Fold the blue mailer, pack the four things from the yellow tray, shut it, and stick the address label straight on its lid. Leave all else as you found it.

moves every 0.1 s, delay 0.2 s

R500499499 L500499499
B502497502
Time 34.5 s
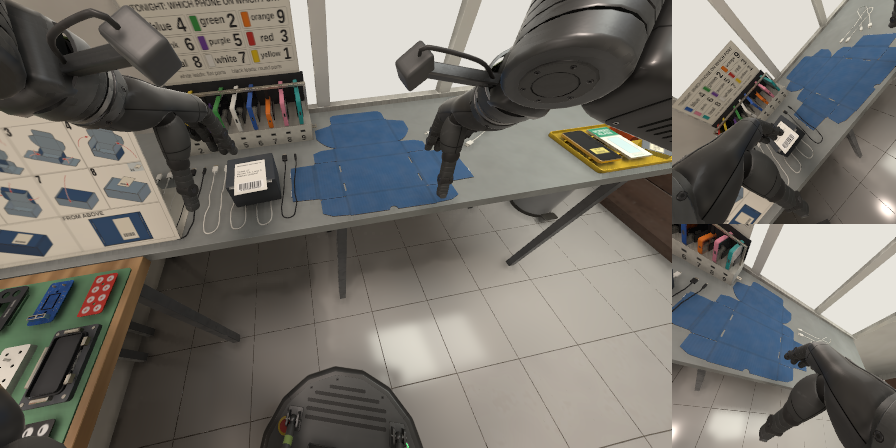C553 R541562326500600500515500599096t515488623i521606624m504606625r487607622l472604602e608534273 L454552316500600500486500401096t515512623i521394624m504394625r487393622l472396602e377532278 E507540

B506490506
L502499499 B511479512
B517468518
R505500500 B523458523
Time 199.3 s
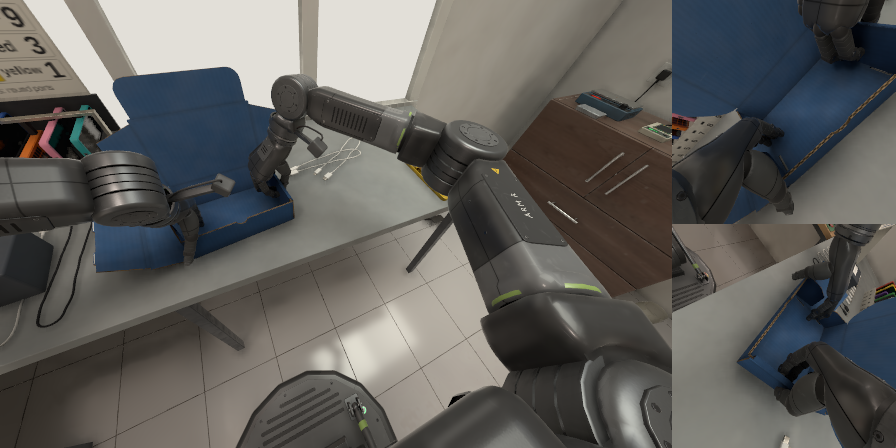C552 R475601355513596524416523450004t515539623i524558624m505557623r490540560l479540553e556551326 L437605318502599483538484409096t498504620i521397625m503390624r489400623l472397603e391523253 E476540

R502497500494498510500t504531484i497484493
R502497500493498511500
R502498501493498511500i497483492m500485492r500501499l500501499
R502498501493499511500
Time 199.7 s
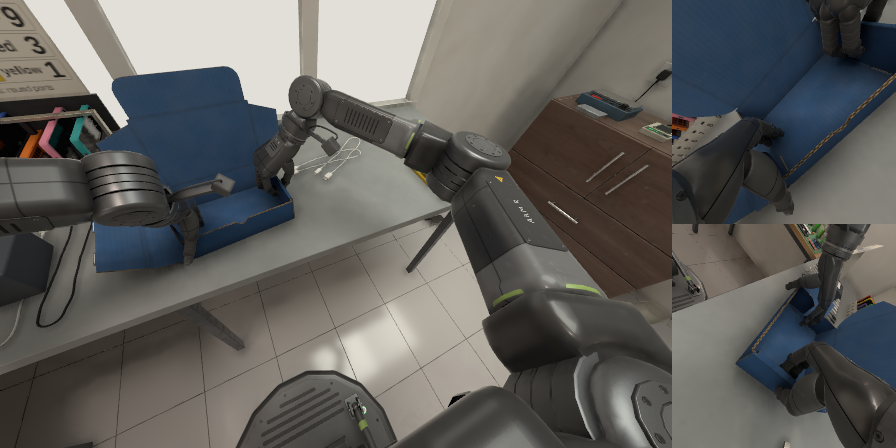C552 R475600355500599516416509447004t515540622i524558625m505558624r490541557l478541552e560555325 L437605318502599483538484409096t498504620i521397625m503391624r489400623l472397603e391523253 E476540

R503498501492498511500
R503498501492498511500t503529485m502484491r499501499e505510498
R504498502492498512500
R504498502493499511500
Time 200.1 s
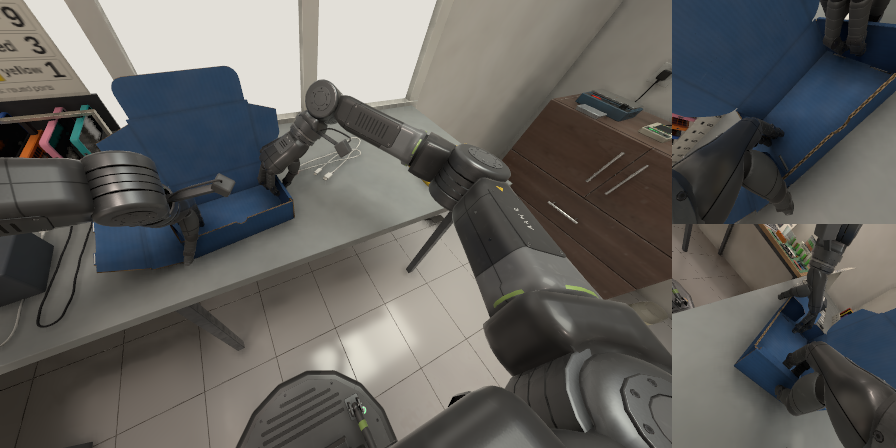C552 R476600355485599507417491445003t515541622i525558625m502558624r490542557l478542551e563560325 L437605318502599483538484409096t498504620i521397625m503390624r489400623l472397603e391523253 E476540

R503498501493499510500t504528485i495481491m503483490r500501500
R503498501495499507500
R502498500497499504500t504526487m504481489
hold
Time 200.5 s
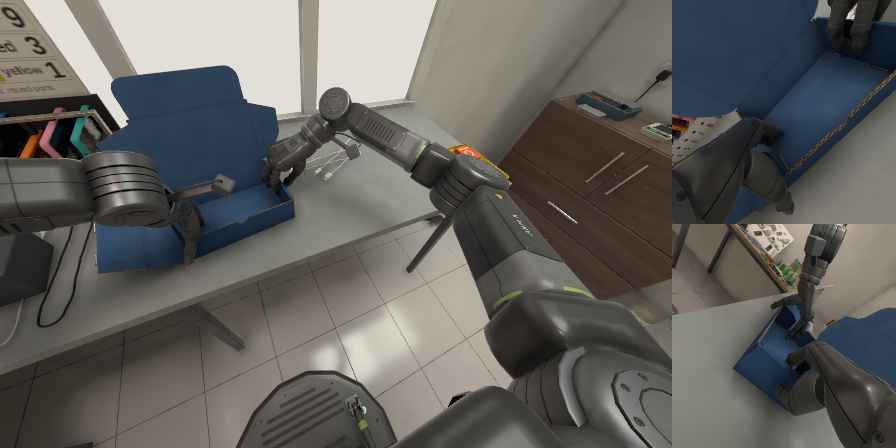C552 R476600356472596498420475445003t513542621i523559625m500559625r490542556l478542551e565564324 L437605318502599483538484409096t498504621i521397625m504390624r489400623l472397603e391523253 E476540

hold
R499500499502501497500
R498501498505501493500
R498502497507501491500t503524488i498479490
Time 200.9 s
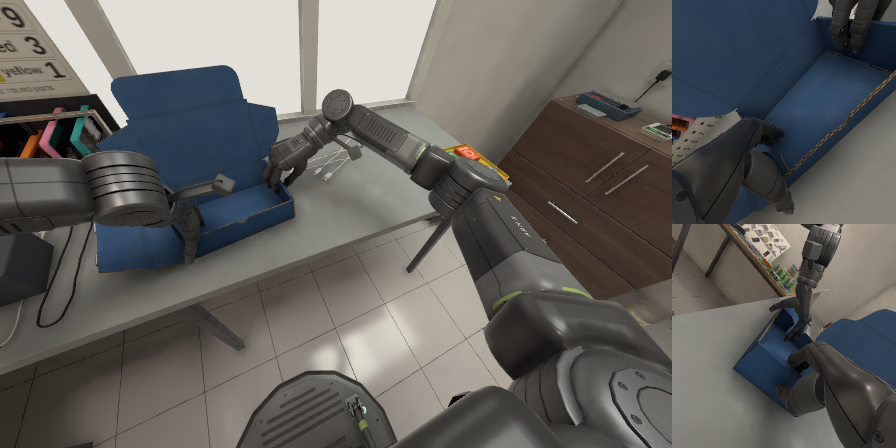C552 R476600356470595496421473445003t514542621i522560625m504560625r490543556l478542551e565565324 L437605318502599483538484409096t498504621i521397625m504390624r490400623l472397603e391523253 E476540

R497502497507501490500
R497502497506502490500
R497504497506502490500
R498505498506502490500
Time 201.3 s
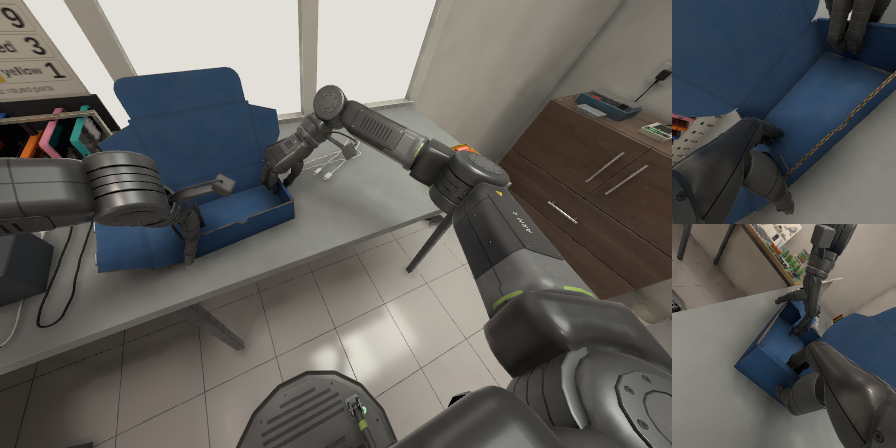C552 R476601356481598504418487445003t514541622i519559624m504559625r490543556l478542551e564563324 L437605318502599483538483409096t498504621i521397625m504390624r490400623l472397603e391523253 E476540

R498507498506502490500t503527487i501482492m501483490
R498508498507502490500e492489502
R498509498506502490500
R498509499504501493500
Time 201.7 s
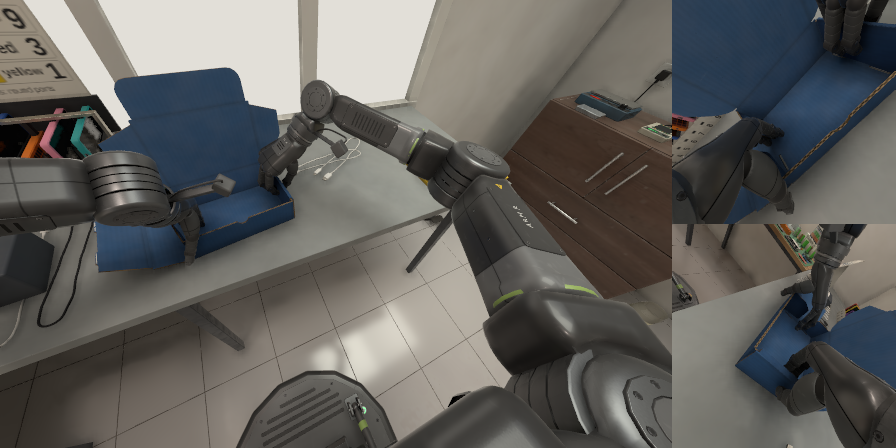C552 R476601356493599512416501446003t513540622i520558624m502557623r490543556l478542551e562559325 L437605319502599483538483409096t498504621i521397625m504390624r490400623l472397603e391524254 E476540

Rt503529485m504484490
R500509500
R500509500500500499500
Ri499484493m500487493
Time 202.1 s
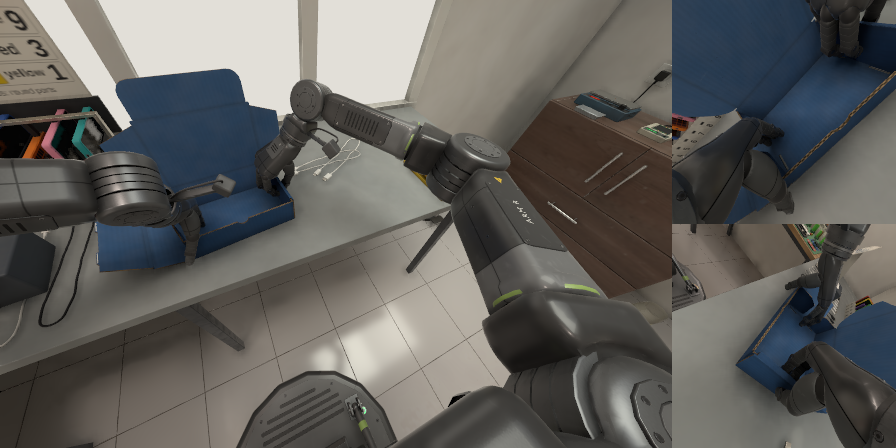C552 R475601356500599517415509448003t514539623i521557624m504556623r490543556l478542551e560556326 L437605319502599483538483409096t498504621i521397625m504390624r490400623l472397603e391524254 E476540

R501510499t500524489i500488495m499491496
R501511499t499518493i500491497m499494498
R501513499499499500500t498515495i499493498m498496499
R501514499t503515495i499495499
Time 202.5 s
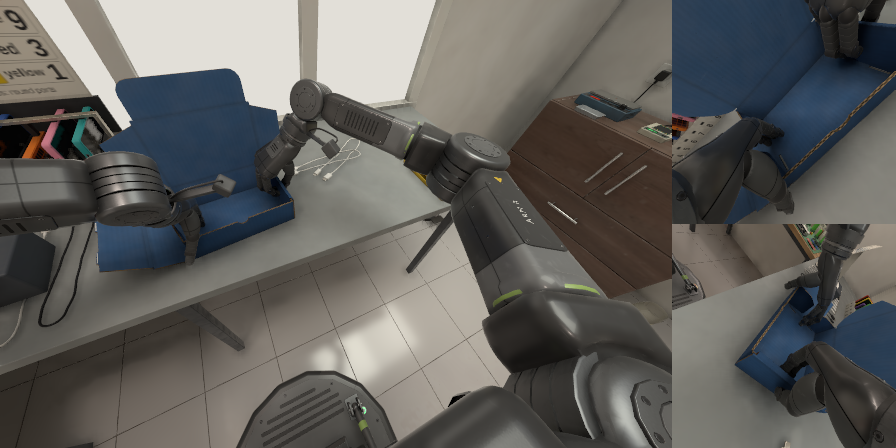C552 R475601356500598517415509448003t514538623i523556624m507556623r490543556l478542551e560555326 L437605319502599483538484409096t498504621i521397625m504390624r490400623l472397603e391524254 E476540

R502514499t503514495i499497499m499497499
R501509499499500500500t505513496m500498500
Rt504512496i500497499m500499500
R501509499t504511496i500498499
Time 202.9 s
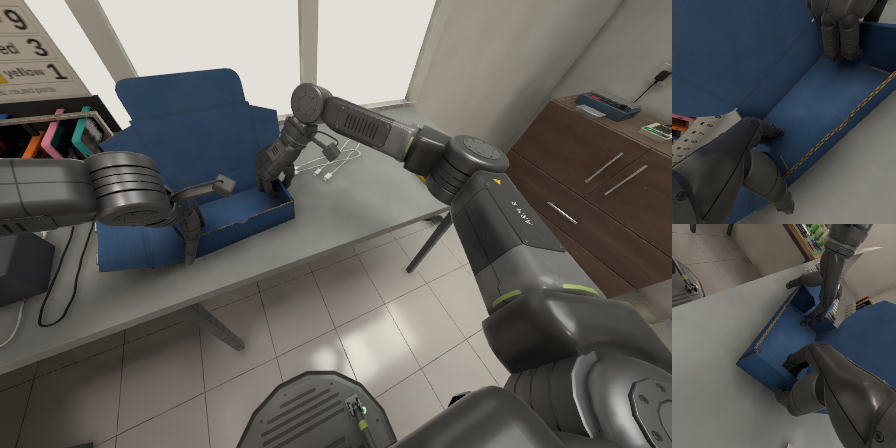C552 R475603356499599517415508447005t513537623i523557624m506556623r490543556l478542551e560556326 L437605319502599483538484409096t498504621i521397625m504390624r490400623l472397603e391524254 E476540

hold
Rt503510497
Rm500499500
hold
Ri500499500
R502509499
R502510499
R502513499498500500500
R502515499t502510497
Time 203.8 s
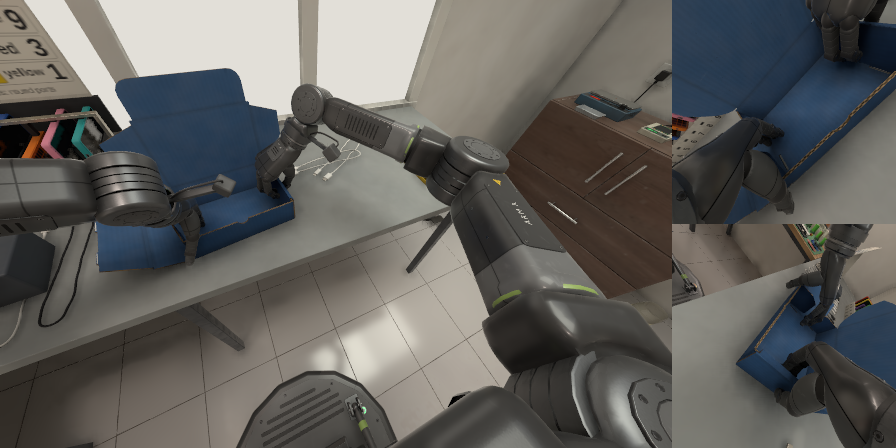C552 R475603356499598517415508447006t514536623i523557624m506557623r490544555l478542551e560557326 L437605319502599483538483409096t498504621i521397625m504390624r490400623l472397603e391524254 E476540

R502516499
hold
R503516499497500499500r500500501
hold
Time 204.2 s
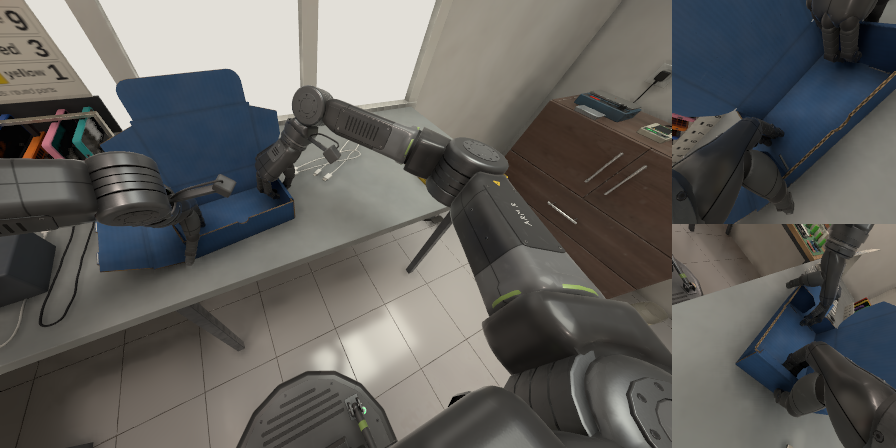C552 R474604357498598517416507447006t514536624i523557624m506557623r490543554l478542551e560557326 L437605319502599483538483409096t498504621i521397625m504390624r490400623l472397603e391524254 E476540

hold
hold
R504512500497500500500t503516495i499496499m500497499
R504508500496500502500t503518494
R504504500495500504500i499495498m500497498
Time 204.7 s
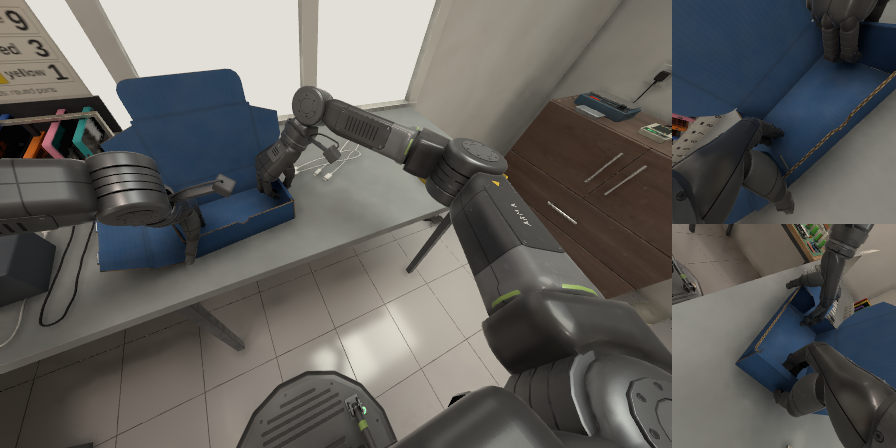C552 R474604357497598517416507447007t514535624i523557624m506557623r490543554l478542551e560558326 L437605319502599483538483409096t498504621i521397625m504390624r490400623l472397603e391524255 E476540

R504501500494500505500
R505500501492499507500
R505500502491499510500t503518493i500497499
R506499502490499512500
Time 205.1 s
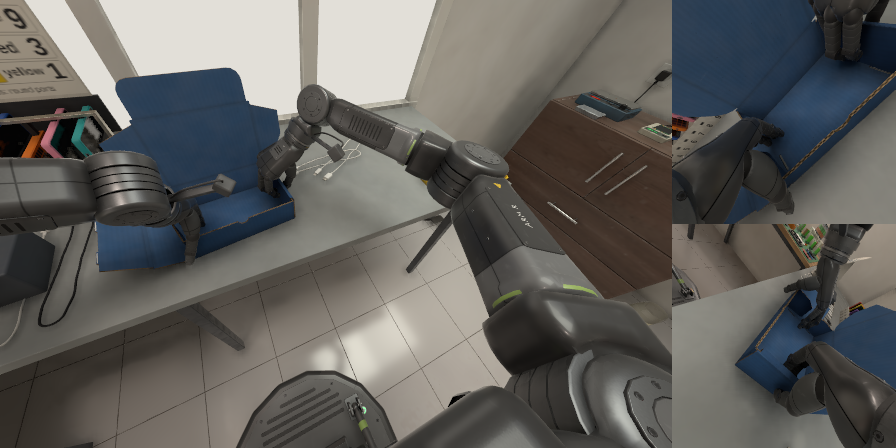C552 R475603356493599513416501445005t514536624i523556623m506556623r490544556l478542551e562559325 L437605319502599483538484409096t498504621i521397625m504390624r490400623l472397603e391524254 E476540

R506500502490499513500t503519493i499495499m499496499
R505501501491499511500i499494498
R504503501493499509500t501518494i499493498m499494498
R503507501495500505500
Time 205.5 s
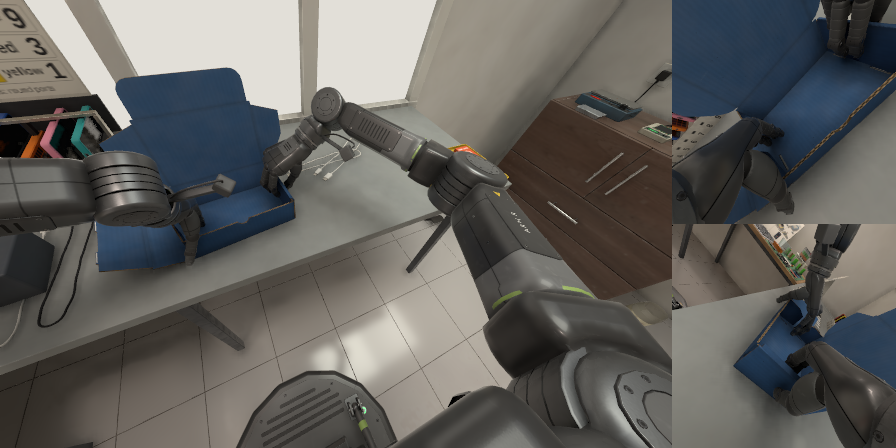C552 R475602356478598503419484444005t515537624i523557624m506557623r490544556l478542551e564563324 L437605319502599483538483409096t498504621i521397625m504390624r490400623l472397603e391524253 E476540

R503510500i499493497m500494497
R502513500
R502516500t502519493e499505499
R503517500
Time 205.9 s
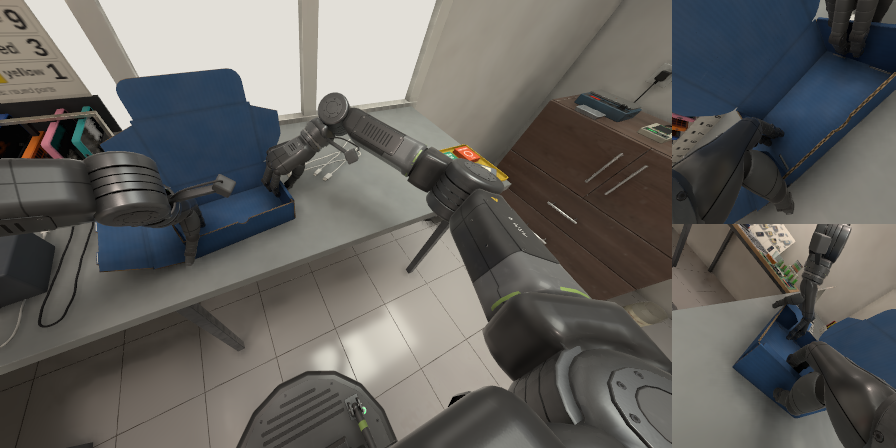C552 R475602356472596499421476444005t515536624i523556624m506556624r490545557l478542551e564566324 L437605319502598483538483409096t498504621i521397625m504390624r490400623l472397603e391524254 E476540

hold
hold
Rt500499499i500499500m500499500r500500501l501500500
Rt500491500i500499500m500499500
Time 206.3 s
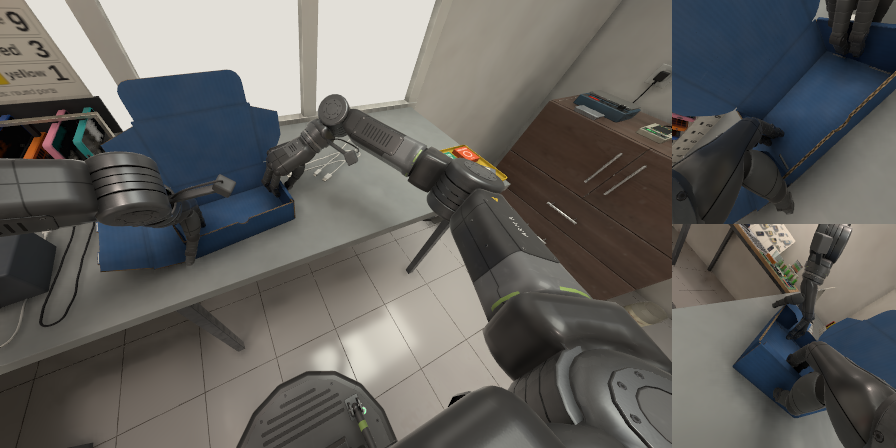C552 R475602357471596500421476444005t515536624i523556624m506556624r490545557l478542551e564566325 L437605319503598483538483409096t498504621i521397625m504389624r490400623l472397603e391524255 E476540

Ri500499500m500499500
Rt500490500m500499499
Rt499490500i500499500r499500500
Rt499495500r500499500
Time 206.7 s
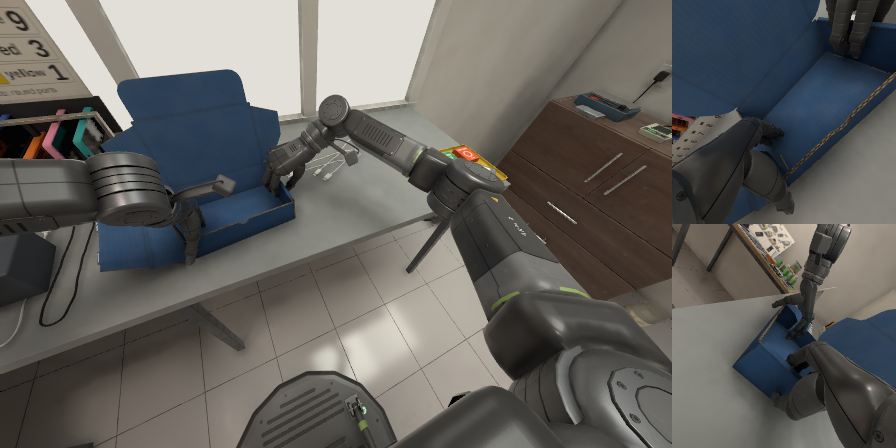C552 R475603357470595500421475444013t515529624i524557625m506556624r490545557l479542551e564566325 L437605319502599483538483409096t498504621i521397625m504389624r490400623l472397603e391524255 E476540

Rr500499500
Rt499501500r501500500
hold
hold
R503517500r499500500
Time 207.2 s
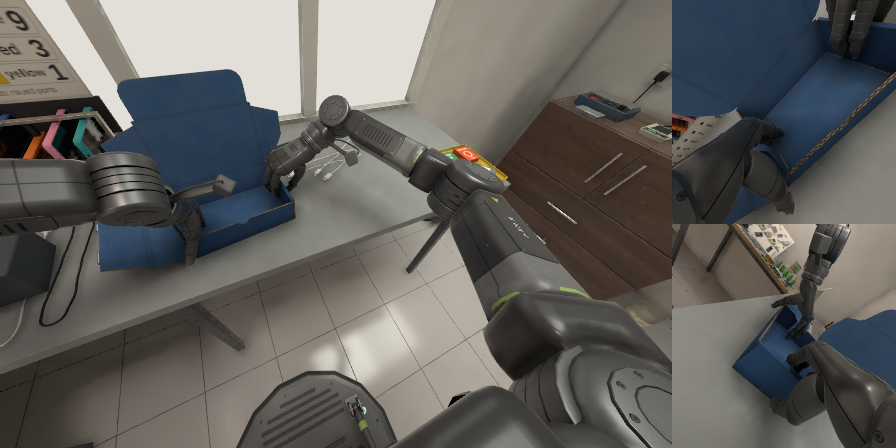C552 R475603357470595500421475444019t514523624i524557625m506557624r490545557l479542551e565566325 L437605319502599483538483409096t498504621i521397625m504389624r490400623l472397603e391524255 E476540

R502518500
R502519500
R502520500
hold
Rr501500500
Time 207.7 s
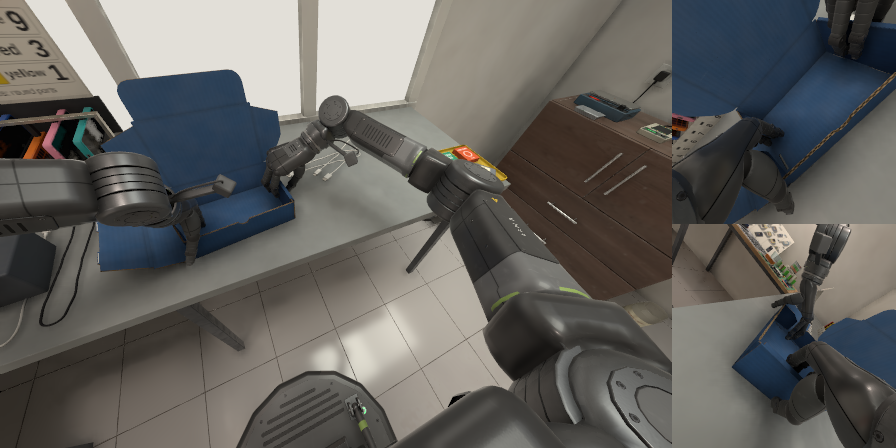C552 R475603357470595500421475444019t514523624i524557625m506556624r489545557l479542551e564567325 L437605319502599483538483409096t498504621i521397625m504389624r490400623l472397603e391524255 E476540

hold
hold
R503517500t501507501i500497501m500498502r500495510l500497509
R503515500
R503512500t501507500i500499500m500502501
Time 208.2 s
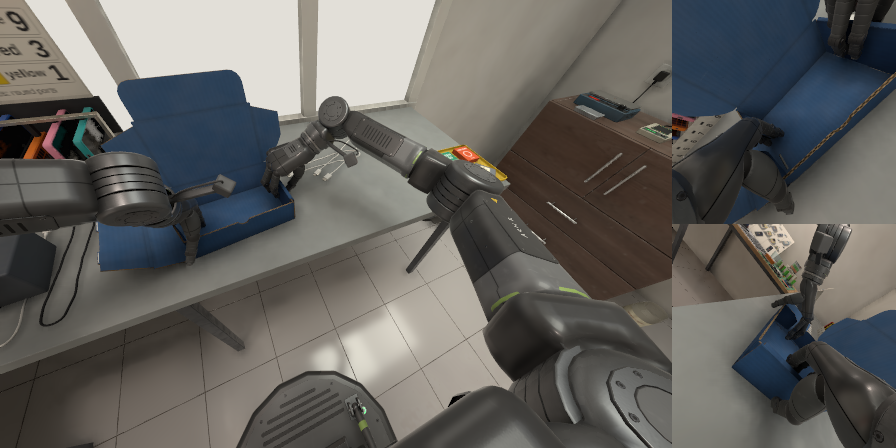C552 R474603357469595500421475444018t514523624i524556625m506556624r490545556l479542551e564567325 L437605319502599483538483409096t498504621i521397625m504389624r490400623l472397603e391524255 E476540

R501511499t501508500i499500499
R501508499497500497500t500507500
R500505499497499498500t500506500
R500503499497499499500t500506500
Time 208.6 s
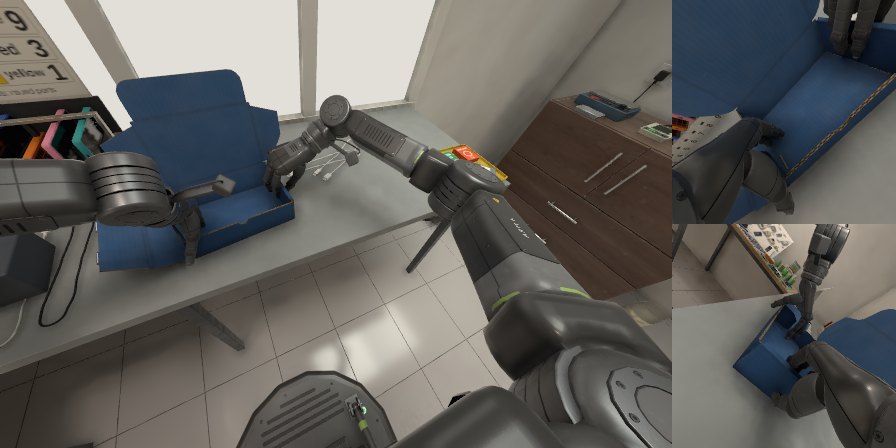C552 R475602357470595500421475445012t515531625i524558626m506558626r490540562l478539559e565567324 L437605319502599483538483409096t498504621i521397625m504389624r490400623l472397603e391524254 E476540

R499500499497499500500t500506499
R500500499496499502500t500506498i500495499m500497499r500501502
R500500499495499504500t501513495i499491497m500493497r500501499l501500498
R501499499495499506500t502520492i498488495m500490495r500500497
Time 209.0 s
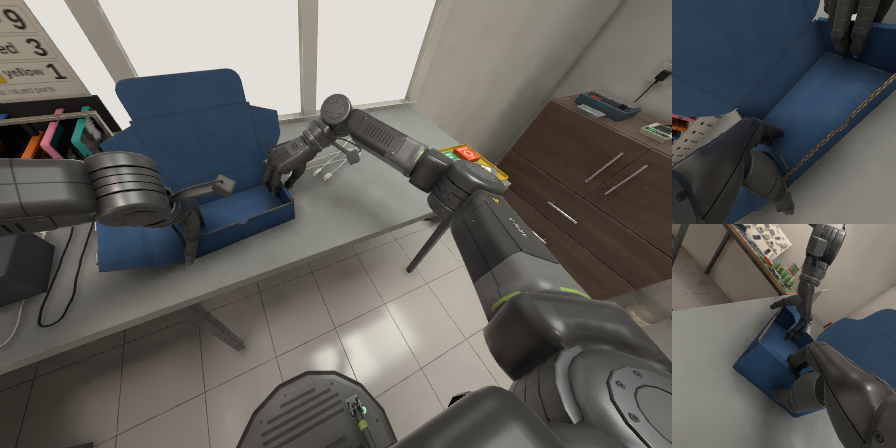C552 R476602356469595498421473445008t515536625i524559626m506559626r490539565l478539560e565567324 L437605319502599483538484409096t498504620i521397625m504390624r490400623l472397603e391524254 E476540

R501499499495499506500t502521491r500500497l501500497
R500502499t502522491i498489496r500500497
R499505499t502518494i498490497m499493497r500500497l501500497
R499508498t501515495i498491497m499494498
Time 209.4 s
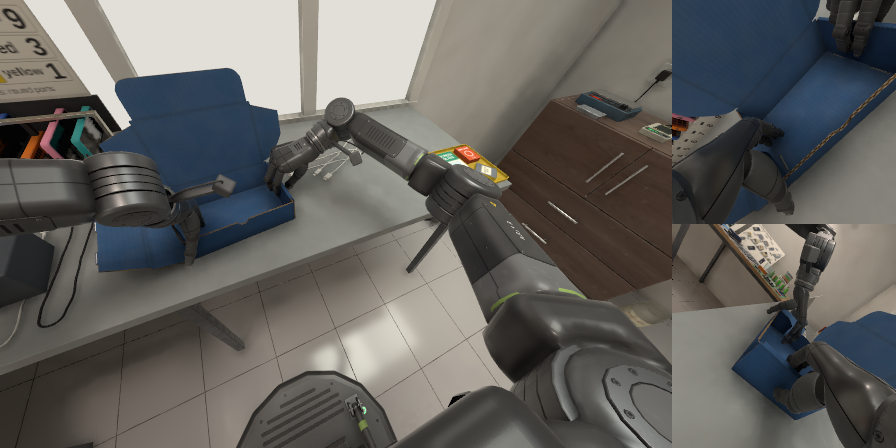C552 R476602356463593492424465446005t515537624i524557626m507557625r490540563l479539558e565569323 L437605318502599483538484409096t498504620i521397625m504390624r490400623l472397603e391523253 E476540

R498511498t502517494i498490497m499493497r500500497l500500498
R498513498t502520493i498489496l500500498
R498514498t502522492i497489496m499492496r500500497l500500498
R499514498m499491496r500501497l500501498
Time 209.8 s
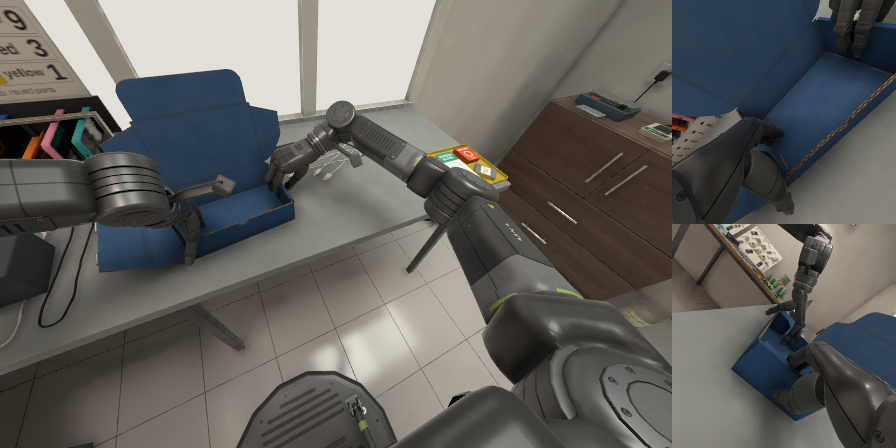C552 R475602356461592491425463446006t515536625i524557626m507557625r490540561l479539555e564570323 L437605319502598483538483409096t498504620i521397625m504389624r490400623l472397603e391524254 E476540

Ri497489496
Rl500501499
Rr499501497l500501499
hold
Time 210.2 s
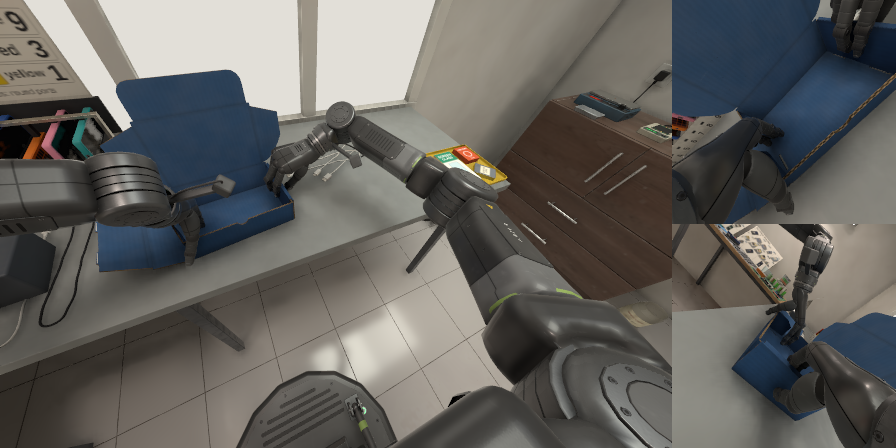C552 R475602357461592492425463446005t515537625i523557626m506557625r490542559l479540553e564571324 L437605319502599483538483409096t498504620i521397625m504389624r490400623l472397603e391524254 E476540

Rt500492500i499500500m500499500r500499500l501500500
Rt501494499i499500500m500499500r501499501
Rt501494499i500499500m500499500
Rt501492500i501499500
Rt499493501m500500499
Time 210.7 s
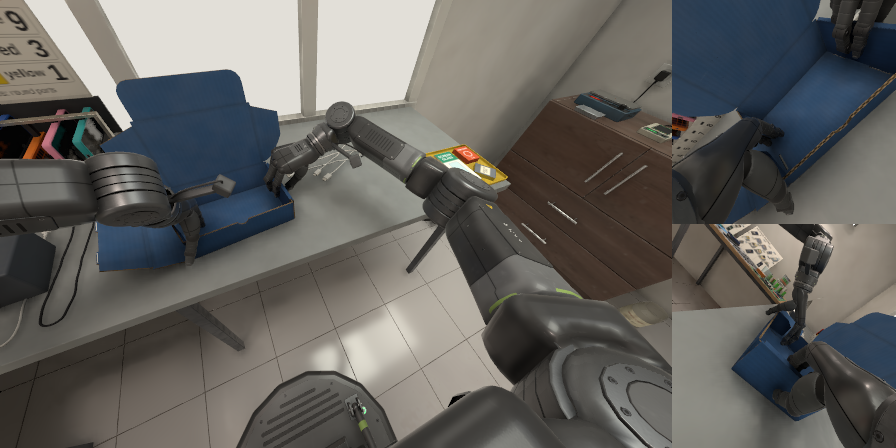C552 R475603357461592492425463445010t515532624i523557626m506557625r490543558l479540552e564571323 L437605319502599483538484409096t498504620i521397625m504389624r490400623l472397603e391524254 E476540

Rt498496501
hold
Rt499501500i499500500
Rm500499500
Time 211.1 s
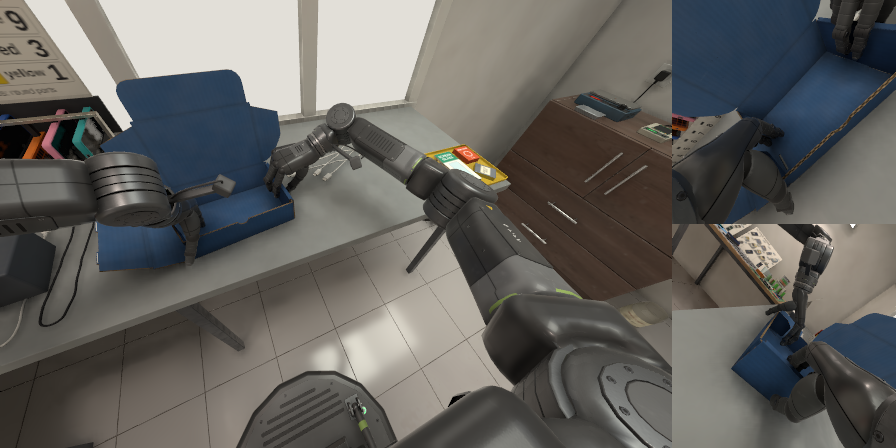C552 R475603356459591492425462445017t515525625i524557626m506557625r491543558l479540552e564571323 L437605319502599483538484409096t498504621i521397625m504389624r490400623l472397603e391524254 E476540

Ri500499500
Ri500499500
hold
Ri500499500
hold
R500513499i500499500
R499515499i500499500
R499516499
R499517498i500499500
hold
Ri500499500
Ri500499500
